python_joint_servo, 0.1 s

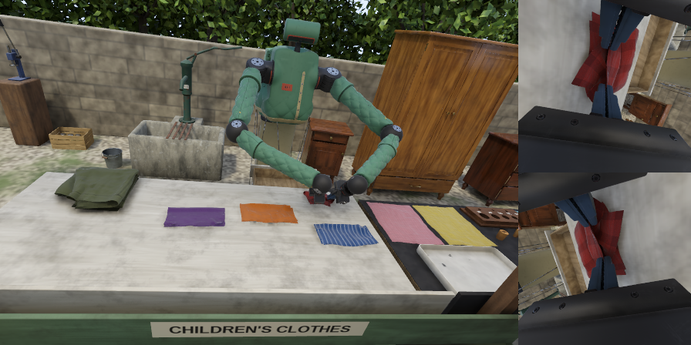R joints 64 15 -82 69 104 -93 -33, 755 79 830, -60 23 -77, 79 0 -61, 2. L joints 65 35 -85 80 107 -94 -43, 743 158 829, -60 -23 -77, -79 0 61, 2. Torso joints 763. Base. Camera 1838 -406 1565, -86 14 -48, 9 99 12
right.servo_j([1.122, 0.264, -1.439, 1.207, 1.817, -1.618, -0.582])
right.gripper.move(0.002)
left.servo_j([1.141, 0.615, -1.488, 1.389, 1.870, -1.642, -0.749])
left.gripper.move(0.002)
torso.move(0.763)
base.move(0.000, 0.000, 0.000)

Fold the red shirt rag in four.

right.servo_j([1.122, 0.261, -1.438, 1.200, 1.817, -1.620, -0.586])
right.gripper.move(0.005)
left.servo_j([1.142, 0.611, -1.487, 1.379, 1.870, -1.647, -0.754])
left.gripper.move(0.000)
